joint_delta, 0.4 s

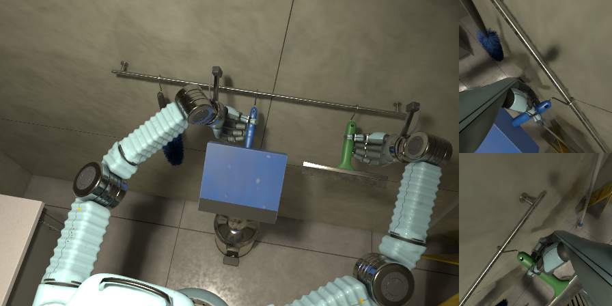R joints 56 81 -26 58 98 -89 86, 565 -467 1213, 29 89 -34, 31 -43 -85, 16, tips 17 72 128, 24 105 127, 7 105 127, -11 104 123, -27 122 105. L joints 87 15 -42 62 72 -82 139, 601 -196 1209, 1 -97 -24, -31 -23 92, 15, tips 15 -74 125, 24 -104 127, 7 -108 128, -11 -112 124, -28 -126 106. Torso joints 487. Camera 91 -145 2118, 41 1 -91, 5 -100 2

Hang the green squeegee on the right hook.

R295576568651598735478486t501513496i499491498m500496499r500498499l500500500 L440540458644390591547485t503488497i499508498m500506498r500507498l499499500
